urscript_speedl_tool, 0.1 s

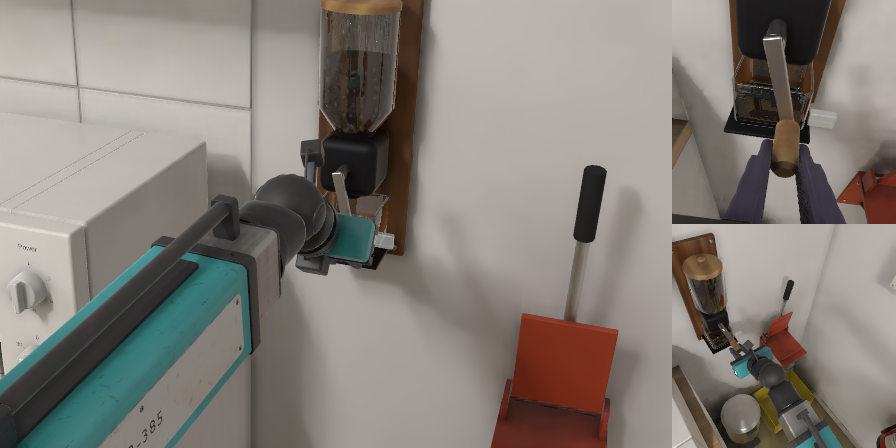R 32 505 1052, 24 57 78, 95 0 -30, 23. Camera 1587, 2 40 92, 100 -4 0

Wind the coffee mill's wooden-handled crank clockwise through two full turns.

speedl(in_tool([0.050, -0.202, -0.035, 0.00, 0.00, 0.00]), a=5)
rq_move(216)
